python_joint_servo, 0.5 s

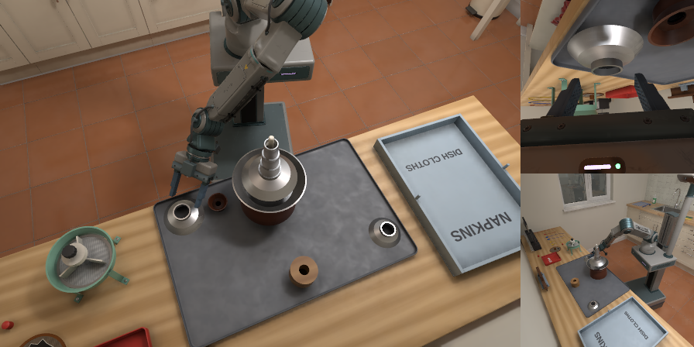R joints -21 57 -48 121 -23 -34 62, 601 -218 71, 63 -38 -67, 52 85 0, 71. Torso joints 524. Camera 1014 -48 929, -48 5 -88, 9 100 0
arm.servo_j([-0.370, 0.998, -0.846, 2.109, -0.401, -0.592, 1.074])
arm.gripper.move(0.071)
torso.move(0.524)

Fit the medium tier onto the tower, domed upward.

arm.servo_j([-0.334, 1.038, -0.822, 2.047, -0.396, -0.581, 1.081])
